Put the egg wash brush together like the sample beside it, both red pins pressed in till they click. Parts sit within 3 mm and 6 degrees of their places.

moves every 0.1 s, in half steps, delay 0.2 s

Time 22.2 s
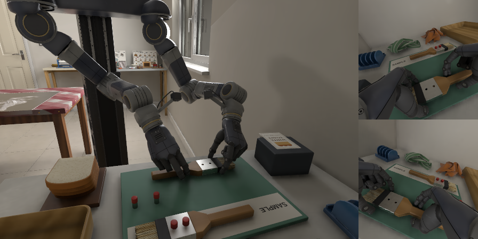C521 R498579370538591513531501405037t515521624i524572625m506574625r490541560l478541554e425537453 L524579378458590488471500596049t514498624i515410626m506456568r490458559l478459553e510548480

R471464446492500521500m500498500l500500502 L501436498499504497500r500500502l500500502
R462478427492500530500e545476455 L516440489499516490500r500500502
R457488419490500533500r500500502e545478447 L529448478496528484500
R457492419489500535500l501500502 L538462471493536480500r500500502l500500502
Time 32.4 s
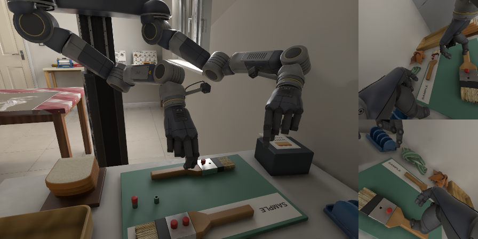C521 R496568360500600500529500404039t515519625i524574626m507574625r490540566l479539559e437529444 L552553361489598482552521583051t515499624i515408626m506457574r490460566l479461560e532517453

R418498434500498500500e500512468
R422500436e501510463
R430504445e500510465
R456512465e497508477
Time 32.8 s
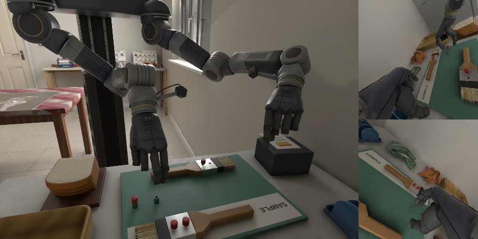C521 R478568345500600501530501405039t515519625i524574626m507574625r490540566l479539559e437532438 L552552361489598482552521583051t515499624i515408626m506457574r490460566l479461560e532517453

R479520485
R492514498
hold
hold
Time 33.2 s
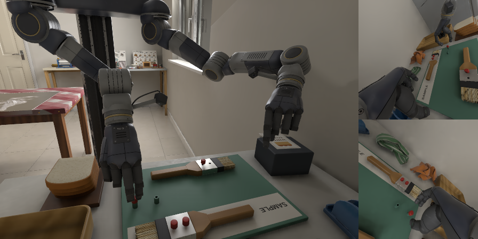C521 R470571338500600501530501405039t515519625i524574626m507574625r490540566l479539559e436534435 L552553361489598482552521583051t515499624i515408626m506457574r490460566l479461560e532517453

hold
R498512499t500505500i500495500m500496500
R498524499i500494500m500495500
R499528502t500505500i500494500m500495500
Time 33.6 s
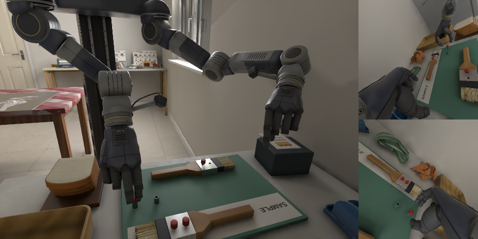C521 R471572338500600500530500405038t515520625i524573626m507573625r490540566l479539559e436534435 L552553362489598482552521583051t515499624i515408626m506457574r490460566l479461560e532517453

R499526502t500505500i500494500m500495500
R497516501t500505500i500494500m500495500
R497506501t500505500i500493500m500495500
Rt500505500i500493500m500495500
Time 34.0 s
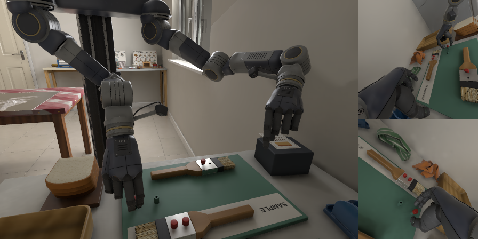C521 R471578338500600501530500405024t515526625i524565626m507566625r490540566l479539559e434536434 L552553361489598482552521583051t515499624i515408626m506457574r490460566l479461560e532517453

Rt500505500i500493500m500495500
Rt500505500m500495500
Rt500505500m500495500
Rt500505500m500496500
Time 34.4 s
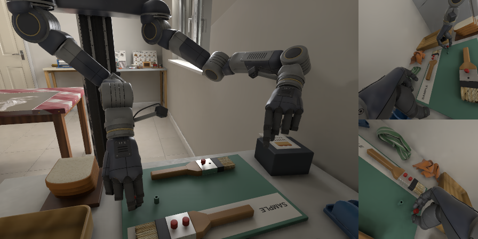C521 R471578338500600501530500405011t515532625i524557626m507560625r490540566l479539559e434536434 L552553361489598482552521583051t515499624i515408626m506457574r490460566l479461560e532517453

Rt500504499i500496499m499499499
Rt501508497i499493498m499497498r500501498l500500498
Rt501511496i498491497m499496497r500500497
Rt501511496l501500497
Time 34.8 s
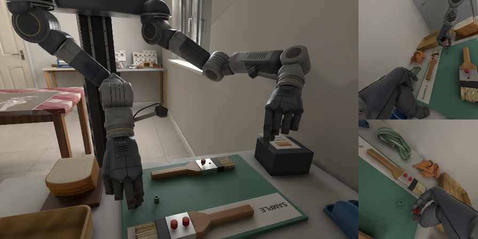C521 R471578338500600500530500405007t515535625i524556626m506557625r490540566l479539559e434536434 L552553361489598482552521583051t515499624i515408626m506457574r490460566l479461560e532517453

R497496501m500496498r500500497
R496488500t502512496i498491497m500495498r500500497l501501498
R497478501l500500498
R499462502t502513496r500500497l500500498
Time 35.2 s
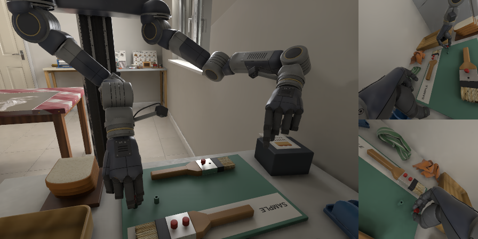C521 R471577338500600500530500405005t515536624i524555626m506556624r490540562l479540556e434536434 L552553361489598482552521583051t515499624i515408626m506457574r490460566l479461560e532517453

R505452507i498491496l500500498
R529462526r500501497l500501498e517478515
R554478546t502514495i498491496l500501498e514478527
R571488558m500495498r500501498l500501498
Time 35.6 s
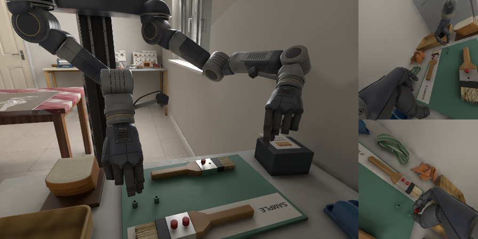C521 R474569340500600500530500405005t515535624i524555626m506556624r490540559l479540553e437533436 L552553361489598482552521583051t515499624i515408626m506457574r490460566l479461560e532517453

R576494563t502515495i498490497r500501498
R578498564i498490496l500501499
R576498563t503516495i498489496m500494498r499501499
R576500563t503517494m500493497r499502499e512478514
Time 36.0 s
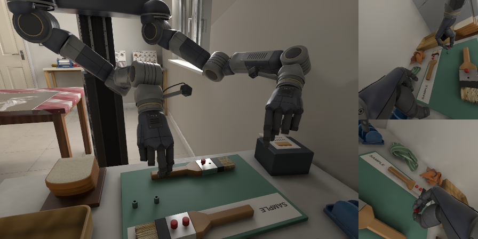C521 R491567354500600500530500405005t514536624i524555626m506556624r490541557l478541551e438530442 L552553362489598482552521583051t515499624i515408626m506457574r490460566l479461560e532517453

R576500563e516474509
R578498564e517476503
R573500561e518478497
R559508549e515482490
